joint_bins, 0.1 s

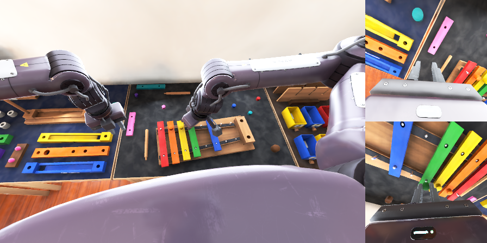R joints 88 44 -100 126 -72 -19 140, 399 -105 840, 22 12 -97, -49 87 0, 17. L joints 111 45 -121 118 -70 6 -7, 415 189 862, 0 0 -100, 23 -97 0, 30. Torso joints 671. Base. Camera 121 -12 1364, 49 -9 -87, -19 -98 0

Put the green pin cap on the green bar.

127 128 128 128 129 127 128 0 128 128 128 128 128 128 128 69 128 128 128 128
